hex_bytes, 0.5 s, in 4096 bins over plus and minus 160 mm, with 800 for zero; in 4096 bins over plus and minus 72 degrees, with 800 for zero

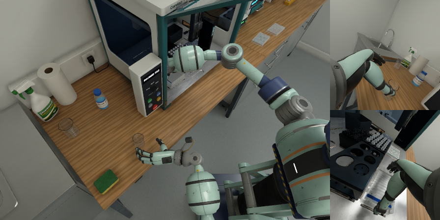R 43 897 829, -6 100 7, 71 -1 70, 96, tips 14 -21 118, 20 114 119, 3 113 123, -13 114 118. L -80 829 356, -58 43 69, 81 19 56, 88, tips 15 5 124, 21 -98 126, 4 -98 126, -12 -99 122. Camera 1826, -1 84 55, 100 1 0

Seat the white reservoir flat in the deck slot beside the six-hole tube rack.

7DD7E483E7E882680400080080080080080080080080080080080080080080080080080080013A800800800800800800800800800800800800
